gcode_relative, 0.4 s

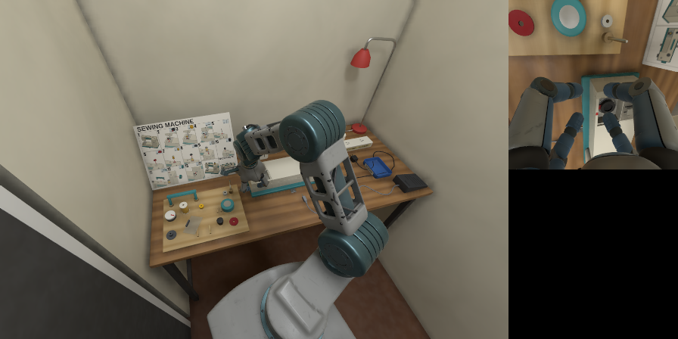R 531 -115 844, 22 -15 -96, 55 -80 25, 49, tips 0 -34 158, 34 0 158, 0 34 157, -35 0 158. Base. Head -26 47. Camera 11 128 1538, 61 -30 -74, -44 -90 0

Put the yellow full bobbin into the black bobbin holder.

G91 G1 X8.6 Y84.3 Z8.0 A1.8 B-20.2 C7.6 S43.7
M100 (thumb) 0.0 1.7 -0.5
M100 (index) -0.9 0.0 0.0
M100 (middle) 0.0 -1.0 0.0
M100 (ring) 1.6 0.0 0.0
